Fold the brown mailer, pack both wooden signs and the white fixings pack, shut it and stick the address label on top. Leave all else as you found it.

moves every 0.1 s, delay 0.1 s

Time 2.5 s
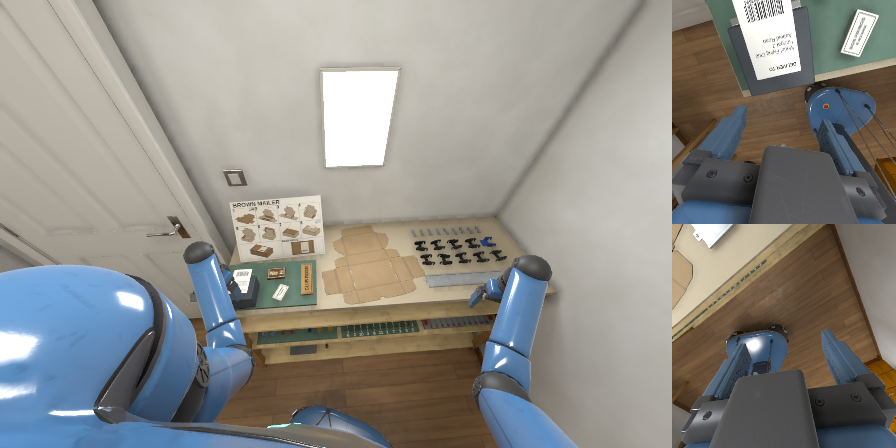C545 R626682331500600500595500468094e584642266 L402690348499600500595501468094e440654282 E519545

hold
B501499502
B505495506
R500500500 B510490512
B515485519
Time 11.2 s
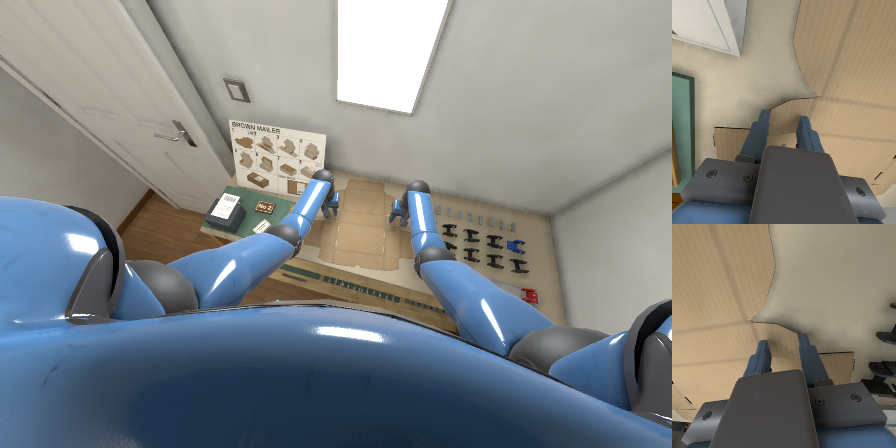C563 R566719365490600501599510487038e563636289 L495719375510600499599490487037e466635304 E509563

R476484502501500505500 L524484496499501495500
R471490503501500507500 L528489495499501493500
R469496503500500509500 L531495495498500492500
R468504503500500510500 L531504495498500491500
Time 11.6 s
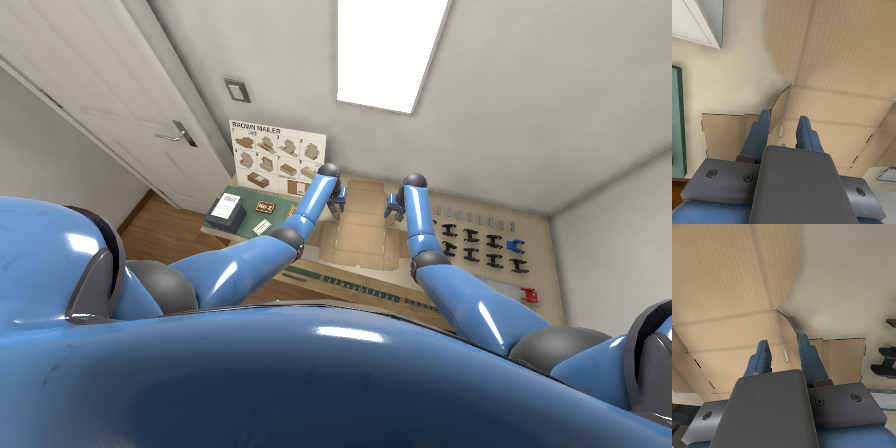C563 R558710367487599503598514487037e560638288 L504710375514599499598486487036e468636303 E509563

R470512503501500510500 L530511495498500490500
R474521502501500511500 L525520496498500490500
R481528501500500510500 L519527497498500491500
R489527502501500507500 L512526500498500493500
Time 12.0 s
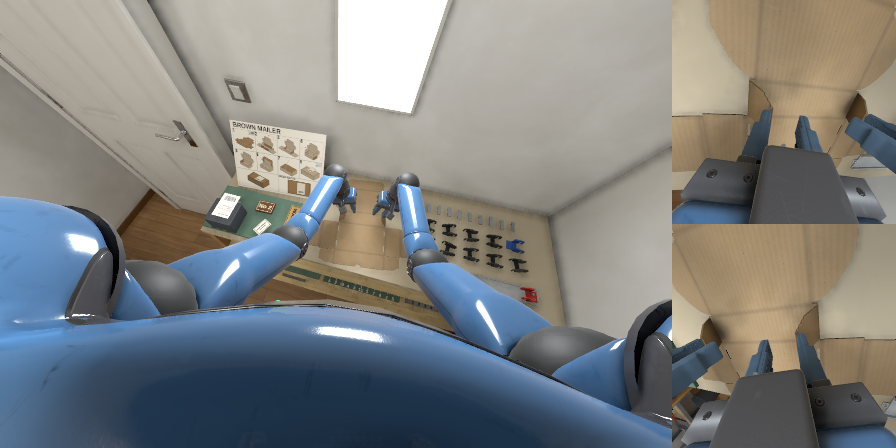C563 R546712369473596504595527487036e559637290 L516712373527596497595473487036e471634305 E509563

R495519503501500504500 L506519501499500495500
R499515499 L501514499
R501509498501500501500 L498509498
R501504498 L498503498
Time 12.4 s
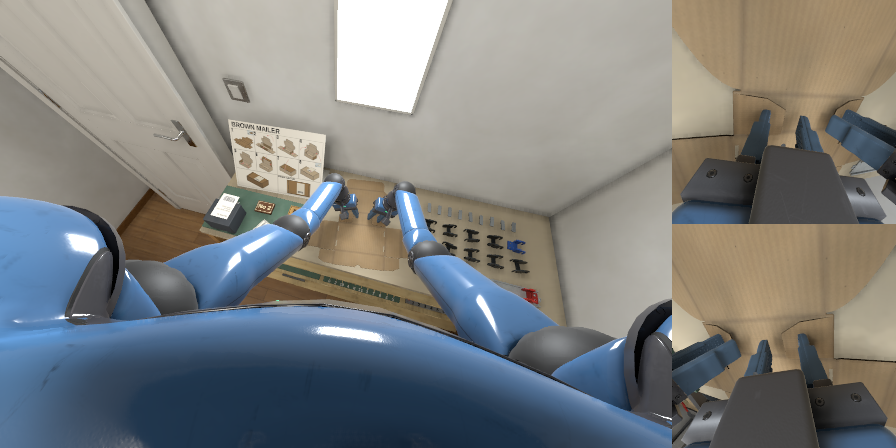C563 R542721368466594504593534487036e558633292 L519721371534594495593465488035e472630308 E509563

R501500498 L498499498
R504487499499500498500 L497486500500500502500
R507471498499500496500 L494470502501500504500
R511465497499500493500 L488465501501500507500
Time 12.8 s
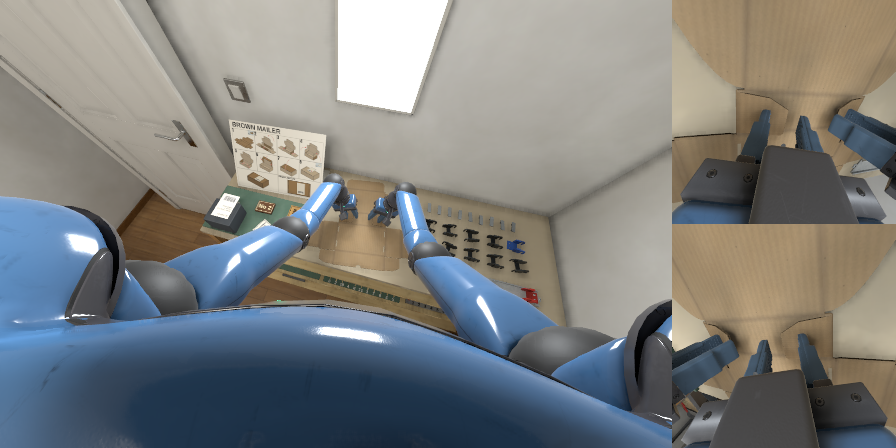C563 R543719368467594505593533487036e559635290 L518719371533594496593466488036e471632306 E509563

R514469493498500492500 L484469497501500508500
R514480480499500493500 L481480485501500507500
R512491467499500494500 L479491472500500506500
R511497460499500495500 L478497465500501505500
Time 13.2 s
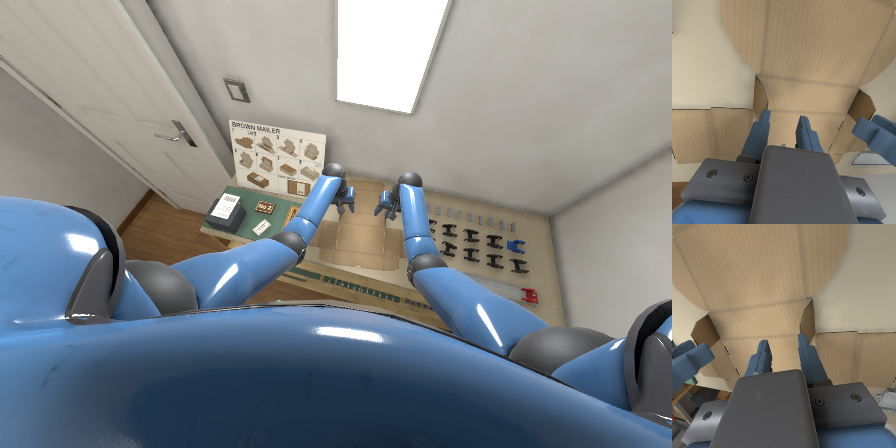C563 R549707365477597504596523487036e558640283 L512707370524597497596476487036e468638298 E509563

R512499459499500496500 L478499463500501504500
R513503458499500497500 L477503463500500504500
R513505458499500497500 L476506464500500503500
R513508460499500497500 L476508465500500503500
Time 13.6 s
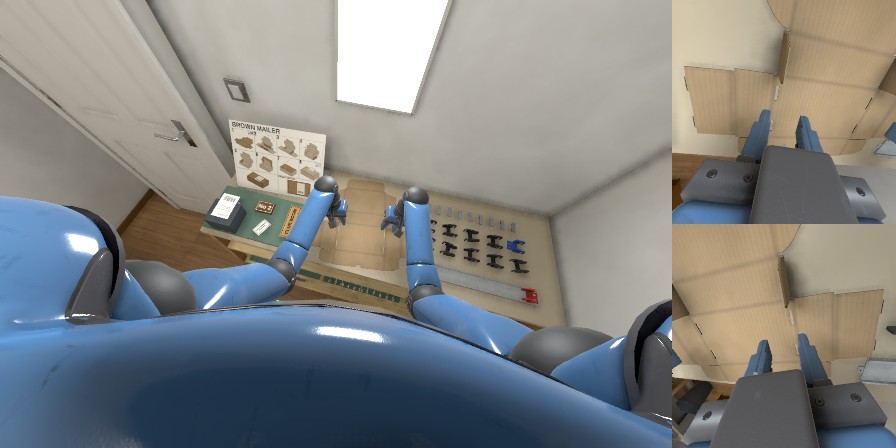C563 R554707347483599503598517487036e558648266 L502706354517598498598483487036e461647282 E509563

R513509461 L477509466500500503500
R512510461499499498500 L477510466500500502500
R512511462499500497500 L477511467500500502500
R510514467 L481514471500500502500
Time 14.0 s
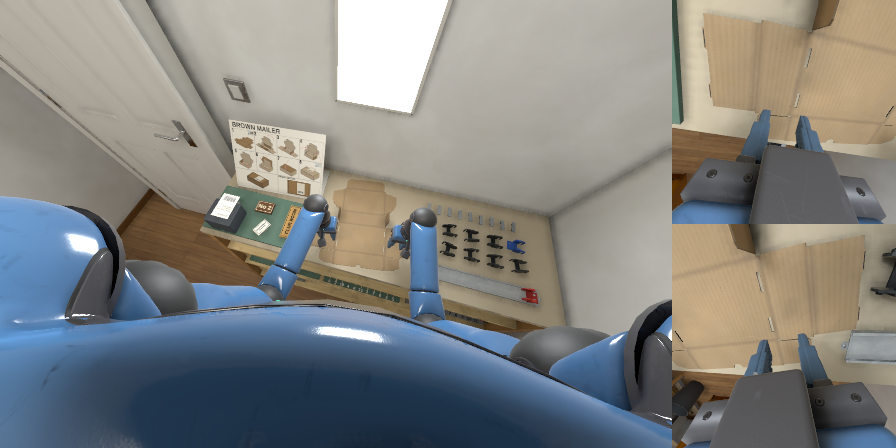C563 R560710329486599502598514487036e558651249 L492710339514599498598486487036e454651265 E509563

R506517474500500499500 L487517477
R503516484 L493516485500500501500
R501513491 L497513492
R500507497 L500507497
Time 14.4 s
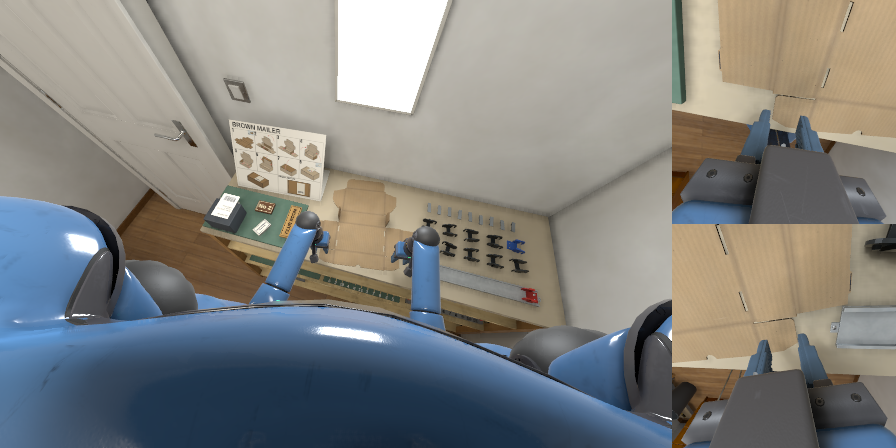C563 R563717318489599502598512487036e557652239 L486717329512599499598488487036e450652256 E509563

R500502499 L500502499
R500500500
hold
R500501500 L500501500
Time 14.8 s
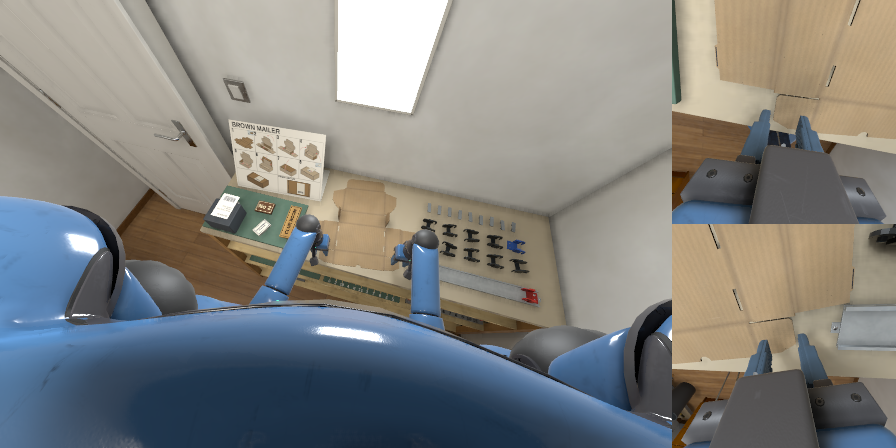C563 R563719317489599502598512487036e556652237 L485718327511599498598488487036e450652254 E509563

R499508500 L502509499
R499516501 L503516499
R499516501 L503517499
R499513500 L502513500
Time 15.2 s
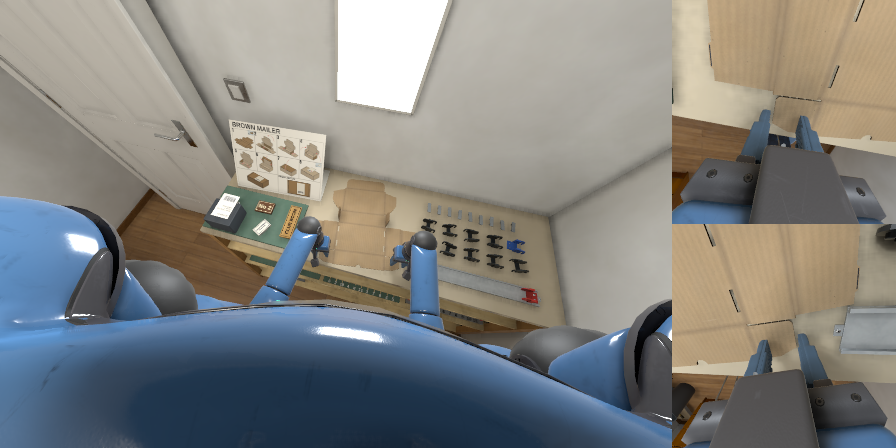C563 R563722317489599502598512487036e556652238 L486722327511599498598489487036e450652255 E509563

R497508500 L503507500
R495505500500499500500 L504505500
R493505501 L506504499
R493503501 L507503499
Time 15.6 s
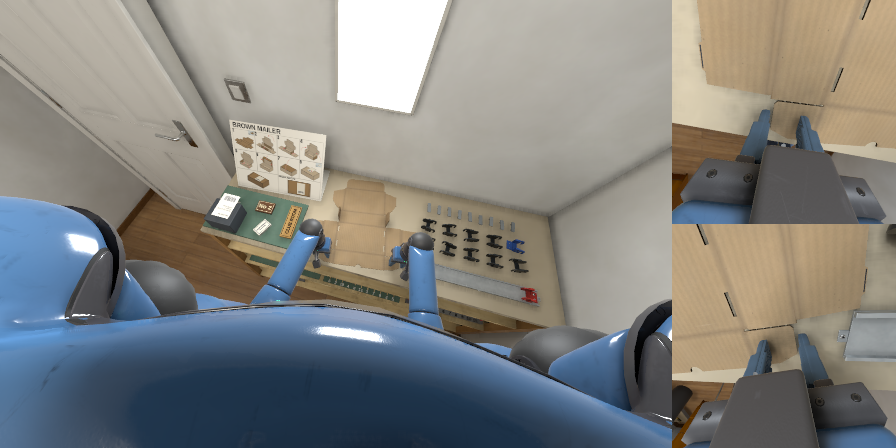C563 R562725318490599502599510487038e557652240 L487725328510599499599490487037e451652257 E509563

R493500501 L506500499
R495495501 L505495500500500498500
R495490501 L506490499
R493486500 L507485499
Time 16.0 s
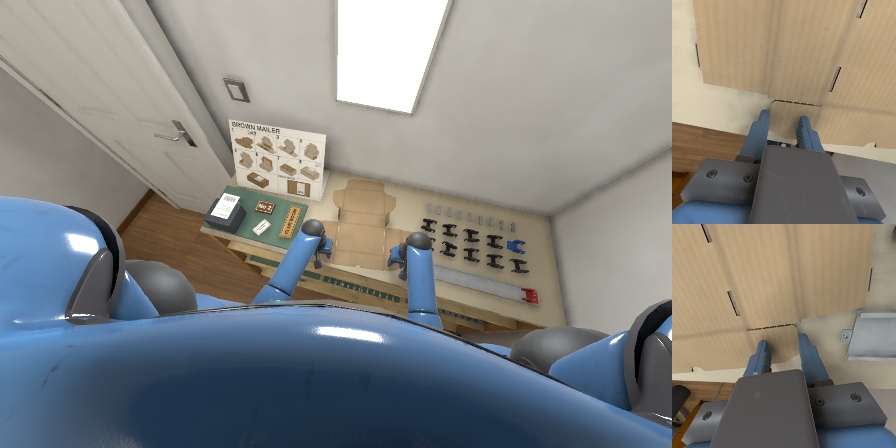C563 R561724317491600501599509487038e556652238 L488724327509600499599491487037e451652255 E509563

R489483500 L510482498
R485481501 L514481498
R480482502500500504500 L520481497499500496500
R475485502500500505500 L525484497499500494500
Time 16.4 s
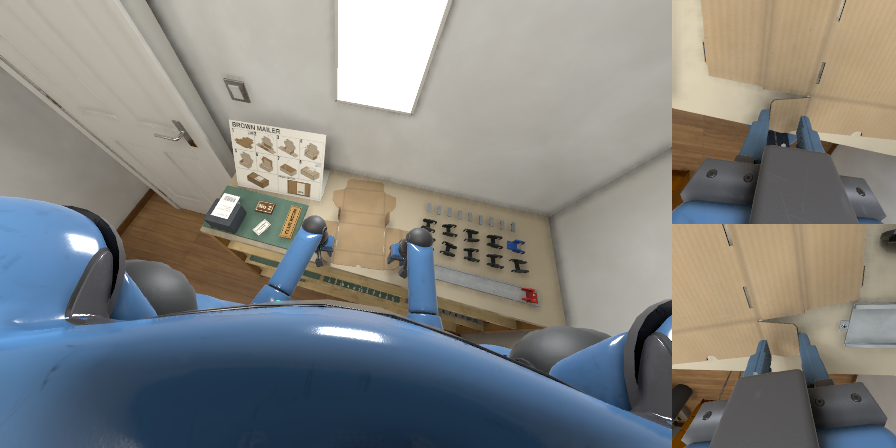C563 R559717318491600501599509487038e556652238 L490717327509600499599491487038e451652256 E509563

R471490503501500507500 L529489496499501493500
R469496503501500509500 L532496496498501492500
R468505503501500511500 L532504496498500490500
R470512503500500512500 L530512496498500489500
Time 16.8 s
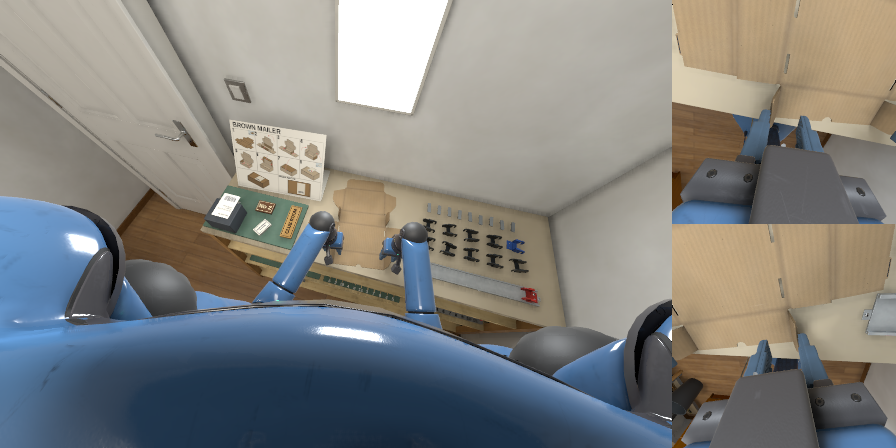C563 R549709320485599503598516487037e557652239 L501709326516599499598484487036e452652259 E509563

R475521502500500511500 L525521496498500489500
R481528502500500510500 L519527497498500490500
R488525503501500508500 L513525500499501493500
R495519501 L506519501499501496500
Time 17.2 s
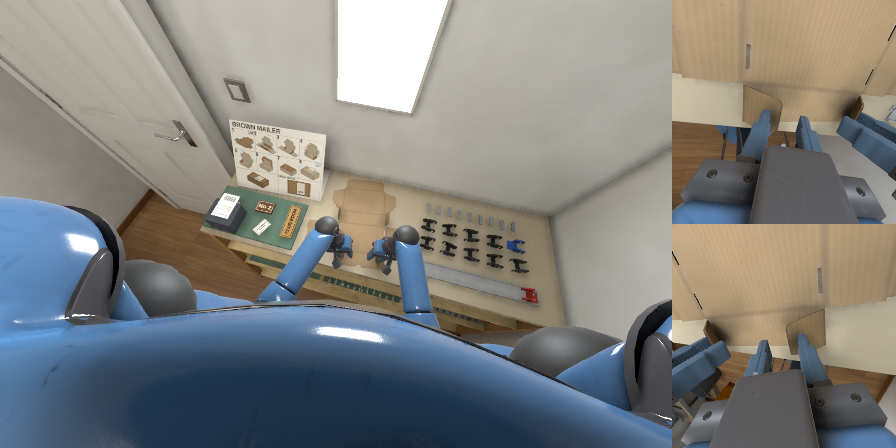C563 R537716320470595503595530487036e556652239 L511716324530595496595470488036e452652258 E509563

R499515498501500502500 L501514499500500498500
R500510498 L499509498
R500504499 L498504498
R501500499 L498500498
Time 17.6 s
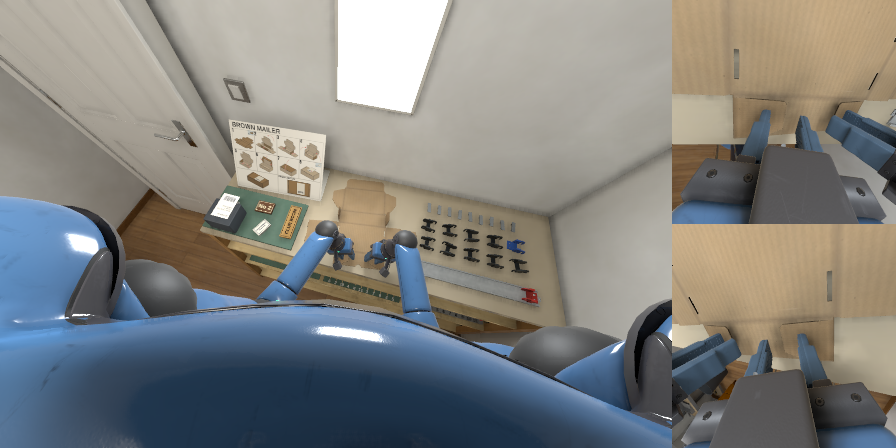C563 R536722321466594505593534488036e557652240 L513722325534594497593466487035e453652260 E509563

R503486499499500498500 L496486499499500502500
R506471499499500496500 L493471500500500504500
R511466498499500494500 L489465501501500506500
R517470497499500492500 L483470502501500508500
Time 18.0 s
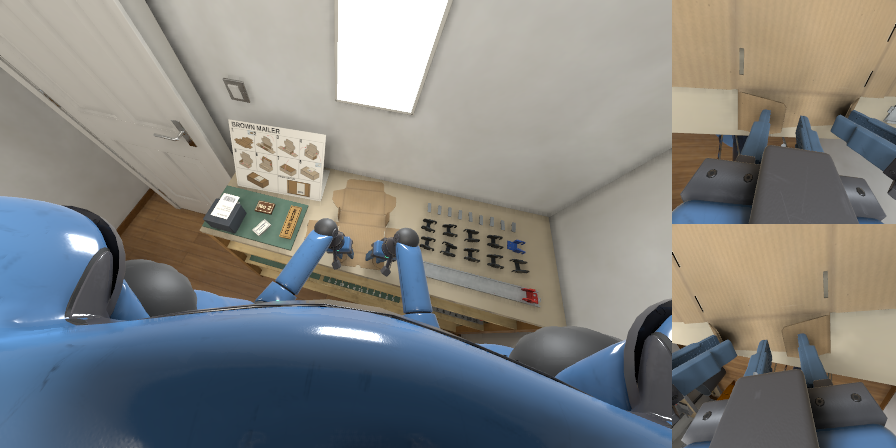C563 R537715320469595504594531488036e556652238 L511715323531595497594469487036e452652257 E509563

R527479501499500492500 L473479510501500509500
R536488508499500492500 L466488519501500508500
R541495511498500493500 L464495525500500506500
R542499512499500495500 L464499529500500505500
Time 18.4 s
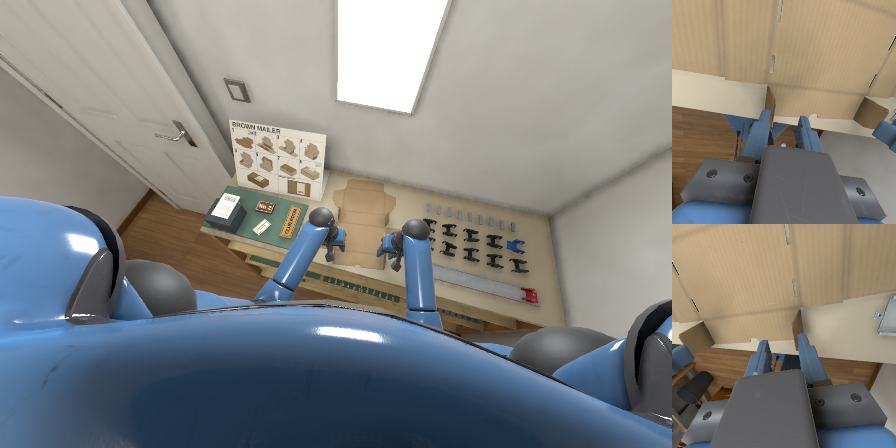C563 R549706322480598503597520487036e557652241 L500706329520598498597480487036e452652259 E509563

R542503510499500496500 L464503530500500504500
R541506509 L466506530501500503500
R540508508500500497500 L468507530501500503500
R538510508500500497500 L470508530
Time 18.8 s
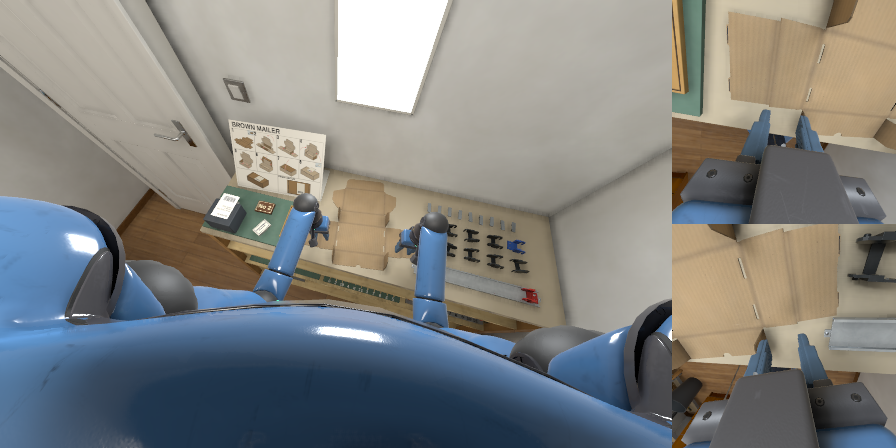C563 R567707326486599501598514487036e558651247 L485706341514599498598486487036e453651265 E509563

R531515508 L474514525500500502500
R524519506500500499500 L479519519
R515517503 L487519512501500501500
R508512501 L493515505
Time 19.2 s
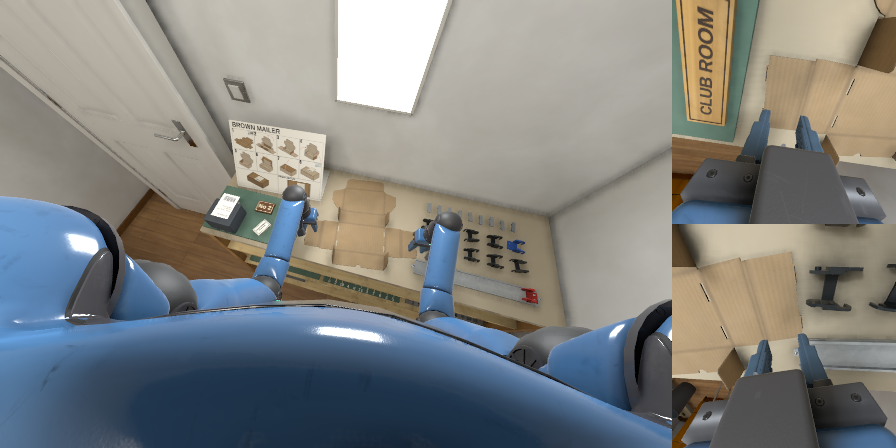C563 R581713329488599501598512487036e562650253 L473712352512599498598488487036e453649274 E509563

R503506500 L497507501
L499501500
R500500499
hold
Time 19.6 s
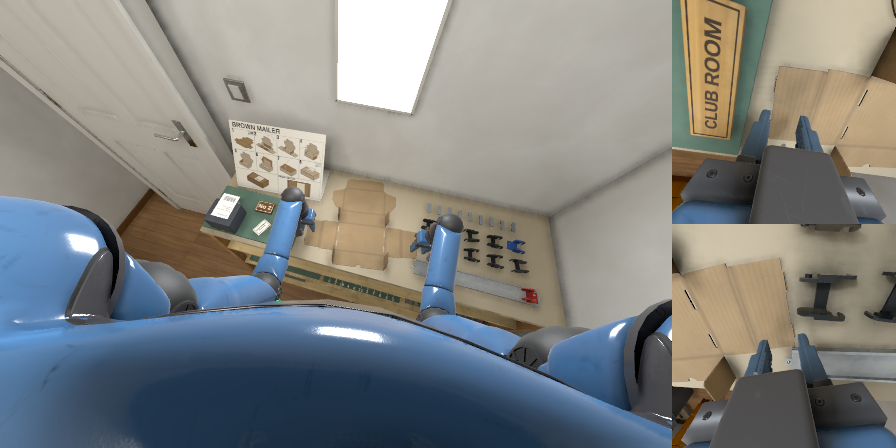C563 R583716330488599501598512487036e562650254 L471716353511599499598489487036e453649276 E509563

R500503501500500499500 L501502500
R500514502500500498500 L501513500500500501500
R500524502500499498500 L501524500500499502500
R499522501 L501523500
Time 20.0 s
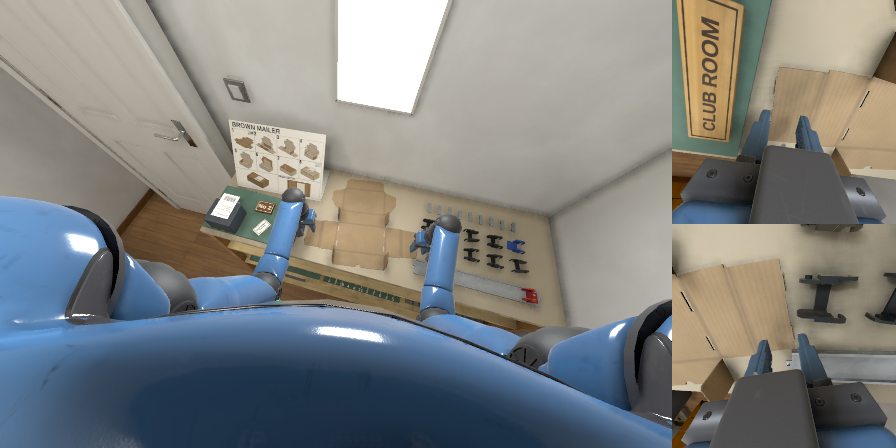C563 R583719330490599501599510487036e562650255 L471719353511599499599489487036e453649276 E509563

R499514501 L501515499
R498507501 L503507499500500500500
R495506501 L505505499
R494505501 L506505499
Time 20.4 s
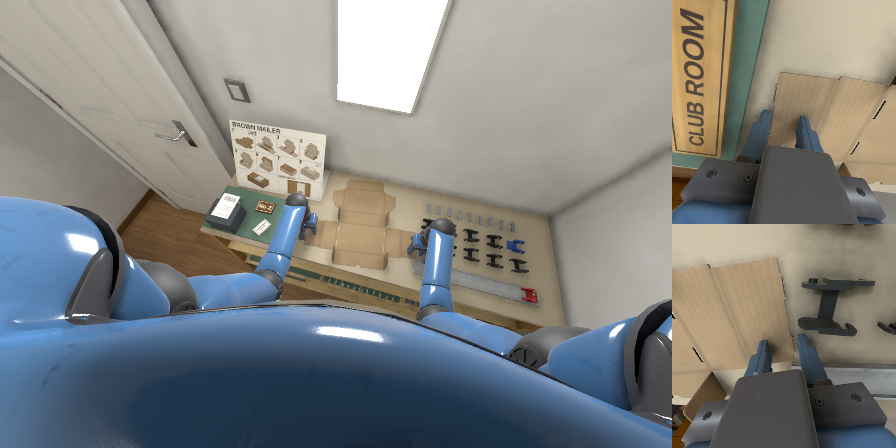C563 R583725331492600502599509488037e563650257 L472725354509600500599491488036e454649279 E509563

R493504501 L508503498
R493501501 L508500498
R494496501500500503500 L505495499499500497500
R493490501 L505489499
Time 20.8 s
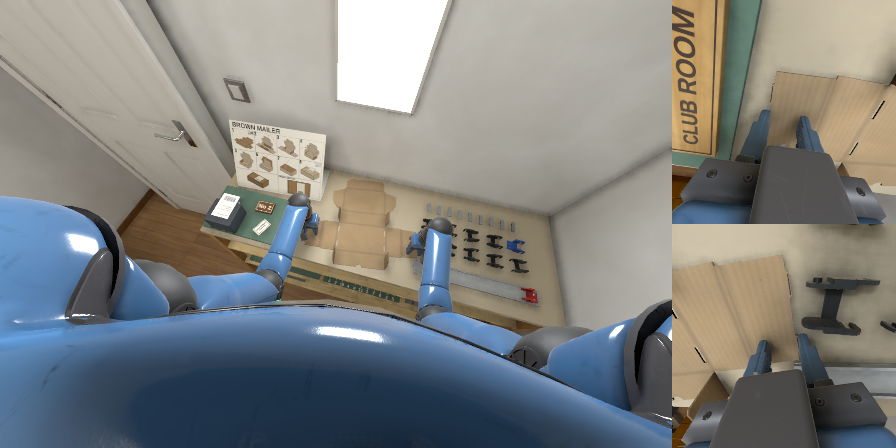C563 R582725331493600501599507488038e562650256 L473725353508600499599492488037e454649278 E509563

R492485501501500503500 L506485498
R489483500 L509483497499500497500
R486483500500500503500 L512483496
R482483501 L517483496
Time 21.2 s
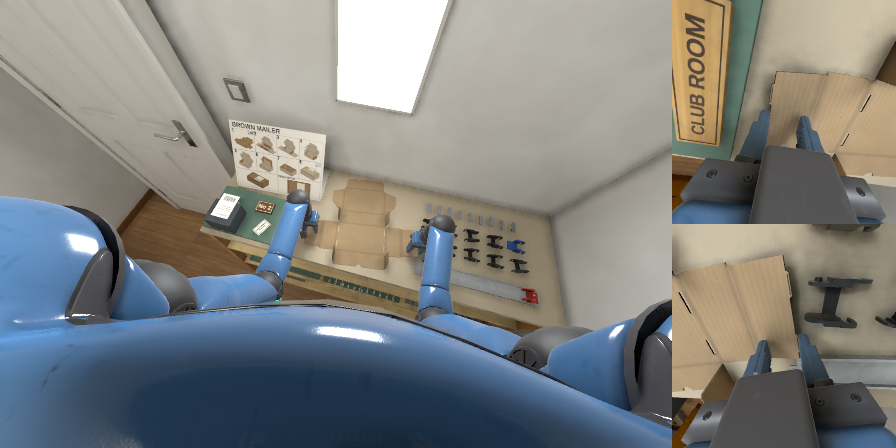C563 R581719331492600502599508488038e562650254 L474719353509600499599491488038e454649276 E509563

R480486502 L518486496499501498500
R491499500 L508499498
R505514498 L494513500
R513523498 L487521501
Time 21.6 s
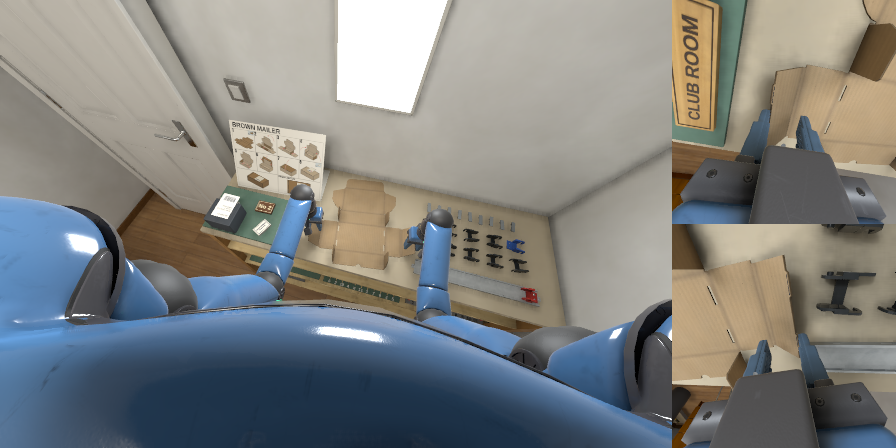C563 R577713332492600501599508488038e561650255 L478713353509600499599491488037e455649277 E509563

R513524498 L487524501
R508521498 L492521500
R504515499 L496515499
R502507499 L498508499
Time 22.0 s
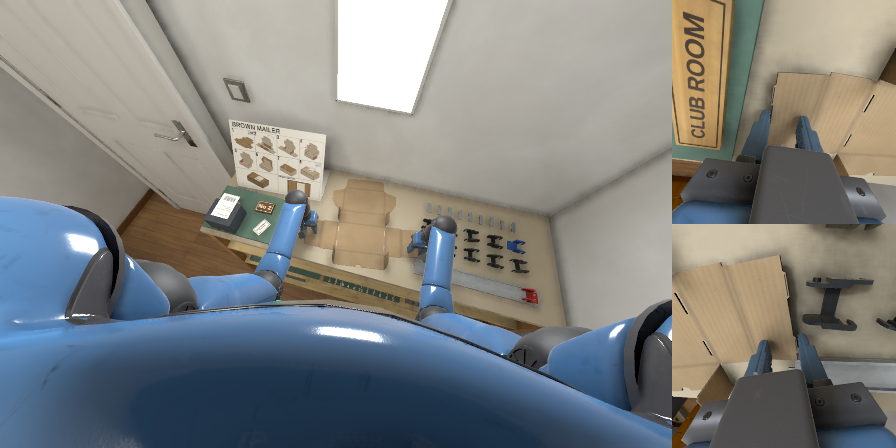C563 R582722330490599501599510488036e562650255 L473722353511599498599489487036e454649277 E509563

hold
hold
hold
R495501502 L504500500500499500500
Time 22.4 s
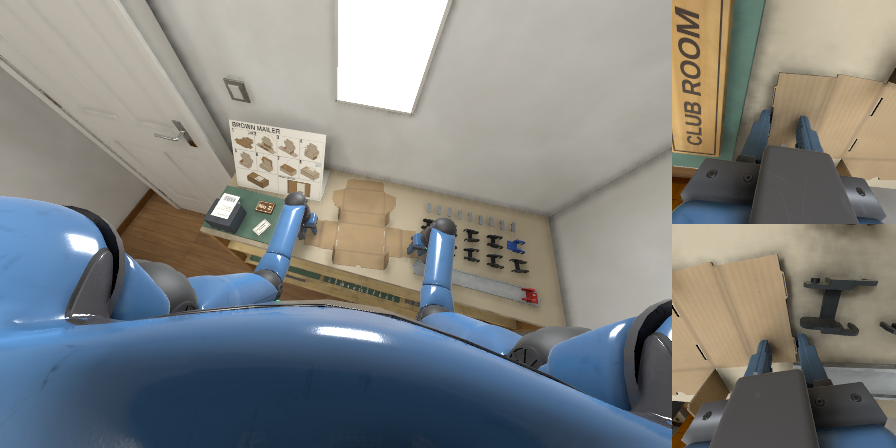C563 R583724330489599501599511488036e563650256 L472724353511599498599489487036e453649277 E509563

R490499503 L509498499
R488487503 L511487498
R484475502 L515475497
R478469503 L521469496
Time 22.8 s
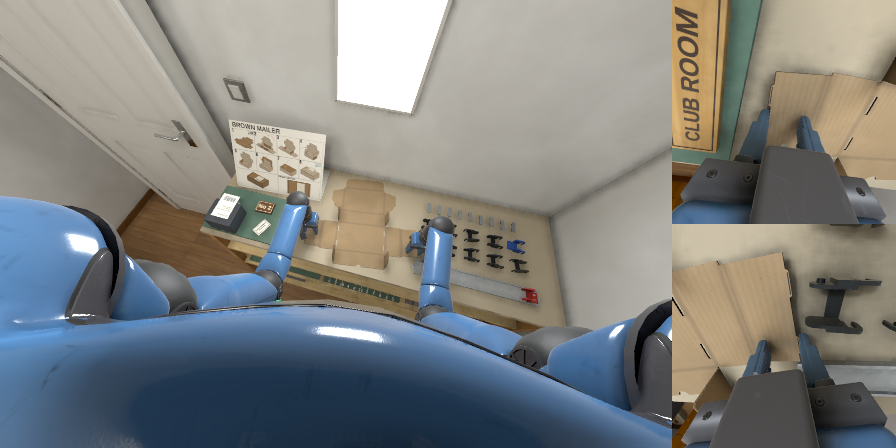C563 R581722331491600501599509487039e562650255 L474722353509600499599490488038e454649277 E509563

R473469503 L525469496
R469470504500499502500 L530469496
R465471505 L535471496
R460476505 L539476495
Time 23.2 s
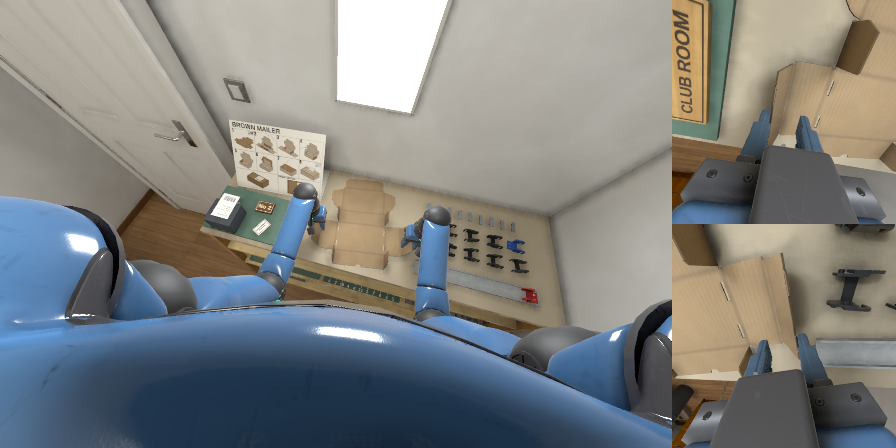C563 R571708332490600501599510488037e560651254 L484708352510599499599490488036e456649276 E509563

R458483505 L541483495
R460491504 L540491495
R467496504 L533496495
R494496501 L506496499
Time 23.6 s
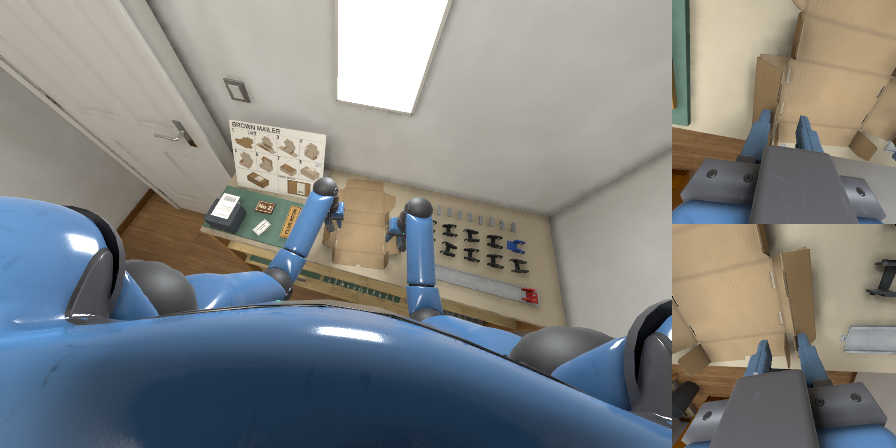C563 R553700334490599501599510488037e557650254 L501700350511599499599489488036e461648279 E509563

R520491498 L480491503
R526482497 L474482503
R519476499500500500500 L481476502500503500500
R509488512499500498500 L491486503501513501500
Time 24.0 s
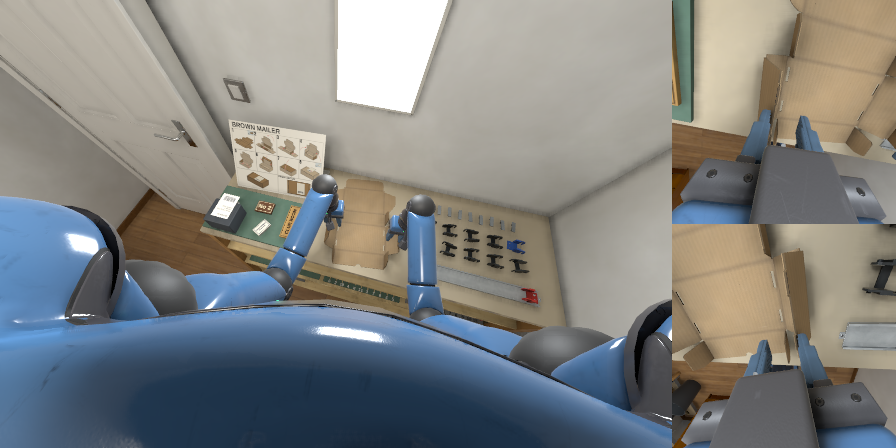C563 R557696334489599501599511488036e558650254 L498696350511599499599489488036e460648278 E509563

R502505526497500495500 L500500504502524502500
R499514536496500494500 L504508505503530502500
R498516539495500493500 L505509506503532502500
R497516539496500493500 L505509506503532502500
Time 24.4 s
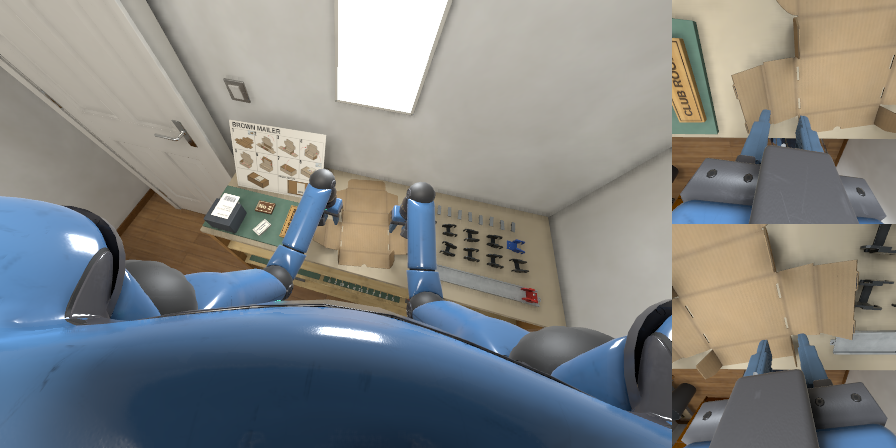C563 R559696344495600498599505488036e558647266 L496693352508600498591492458036e461647280 E509563

R497516538496500493500 L504507505503531502500
R497517536496500494500 L504507504503531502500
R498518533497500494500 L505507504503531502500
R499522522499500496500 L505508504503531502500
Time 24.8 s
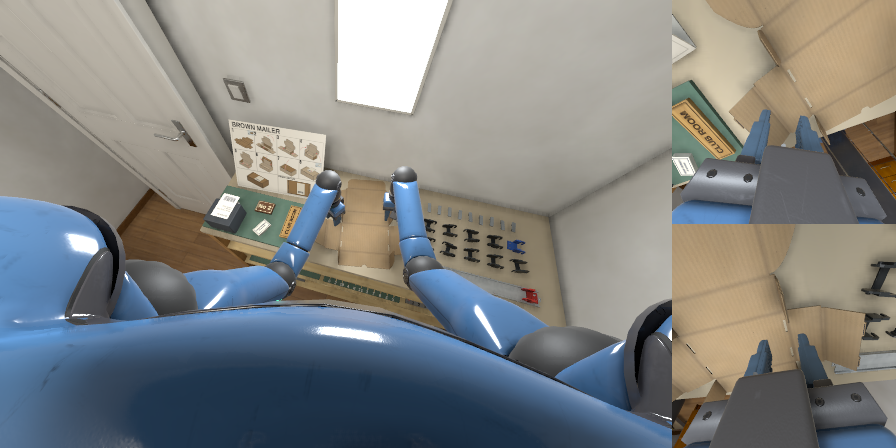C563 R557703360505599490599494488036e556638287 L498697354504600499561497421036e463646282 E509563

R500525510500500498500 L505508505503531502500
R501526501500500499500 L505508505503532502500
R501523498 L505507504504531501500
R501519497 L504506503503525501500
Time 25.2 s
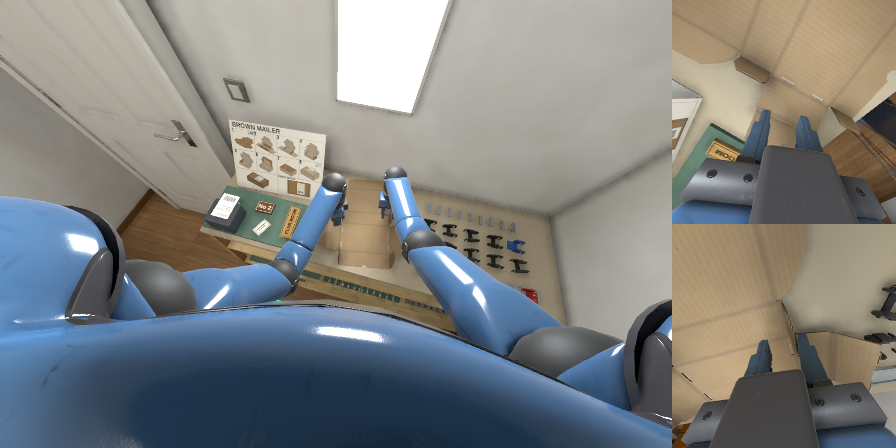C563 R557714366510599488599489488036e554629298 L500701356501600502517502402036e464646283 E509563

R500515497 L503504502502518501500
R500512498 L502502502501510501500
L500501502
hold
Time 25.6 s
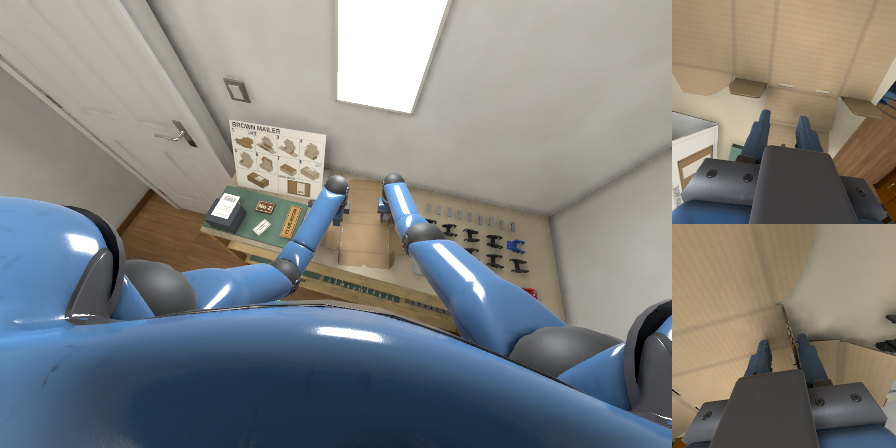C563 R558720366510599488599489488036e554626302 L502703357501600505488505401036e465645284 E509563

L500499499500500500500
L500499499
hold
R500499499
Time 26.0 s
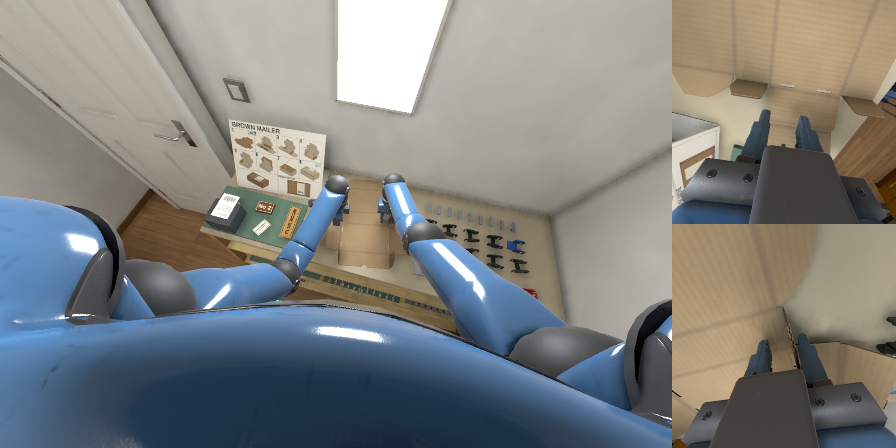C563 R558720366510599488599489488036e554626301 L502703357500600505488505401036e465645284 E509563

hold
hold
hold
hold
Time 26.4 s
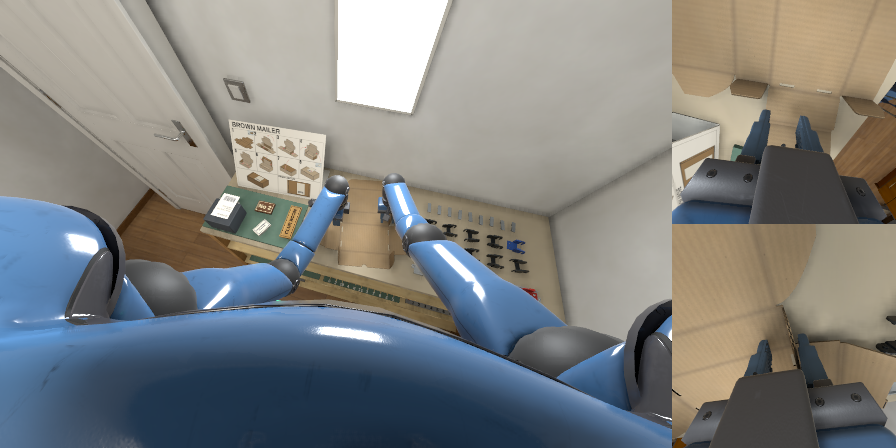C563 R558720365510599488599489488036e554627301 L502703357500600505488505401036e465645283 E509563

R507499503500498500500 L508499498500498500500
R513499506500496500500 L514500498500496500500
R510499505500497500500 L511500499500497500500
R504500501
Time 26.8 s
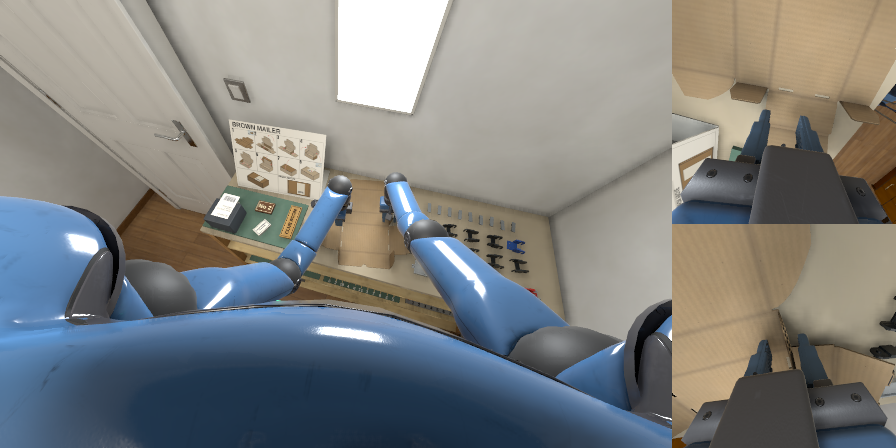C563 R560720367510599489599489491036e556624303 L505703357500600505491505401036e467645284 E509563

hold
hold
hold
hold
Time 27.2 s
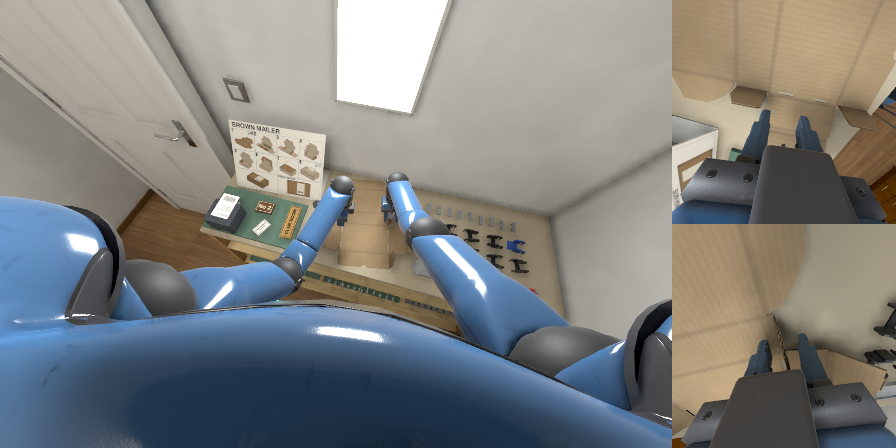C563 R561720367510599489599489492036e556624303 L506703357500600505492505400036e467645284 E509563

R500500501
R500501501
hold
hold
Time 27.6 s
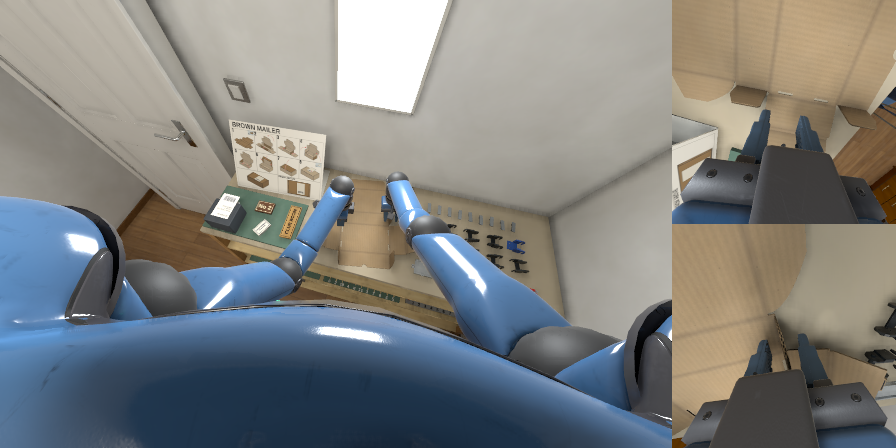C563 R561720368510599489599489492036e556623304 L506703357500600505492505400036e467645284 E509563

hold
R499499499500500500464
R499498499500500501500
R498499500
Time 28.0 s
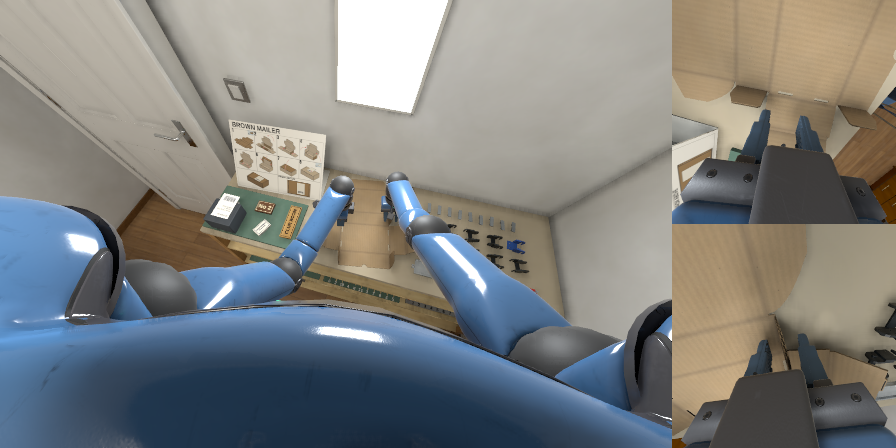C563 R561720367510599489599489492036e556623304 L506703357500600505492505400036e467645284 E509563

R497499500
R497499501
R497500500501500500500
R498499500504500499500
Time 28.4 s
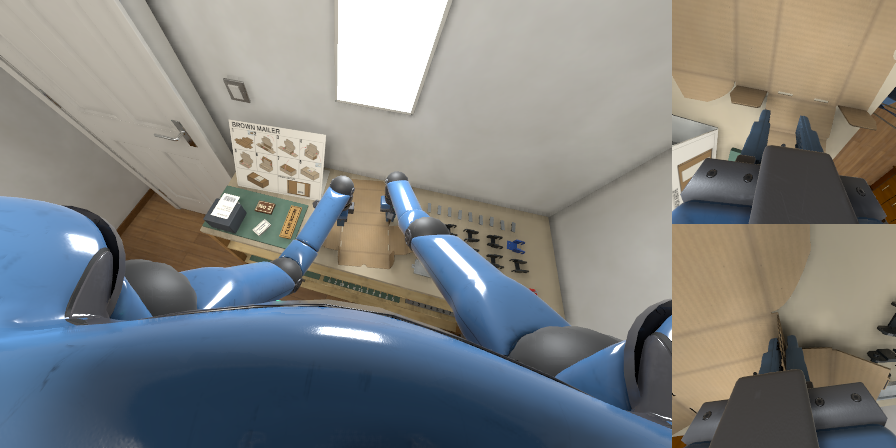C563 R560720367509599489599490492007e555624304 L506703357500600505492505400036e467645284 E509563

R499499498508500499500
R500498497513500499500
R500497495517500499500
R500497494519500498500
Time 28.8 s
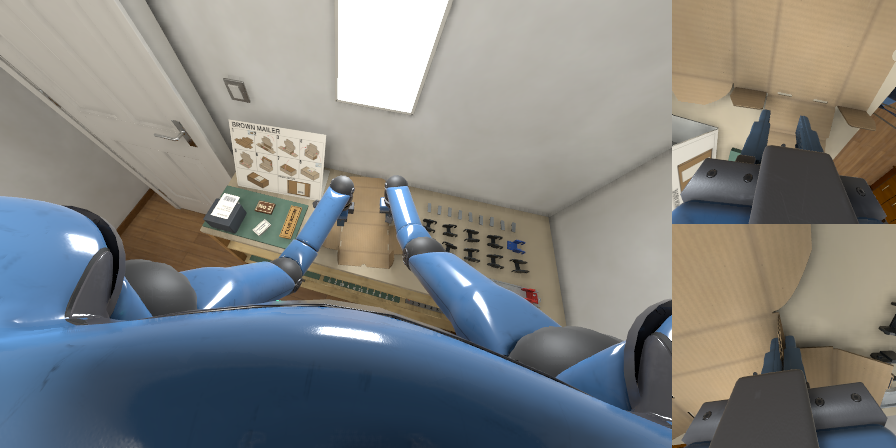C563 R559719367510599500599490491006e555634291 L506703357500600505492505400036e467645284 E509563

R500497495519500498500
R500498496519500498500
R500499496519500498500 L500500500
R500499495519500498500
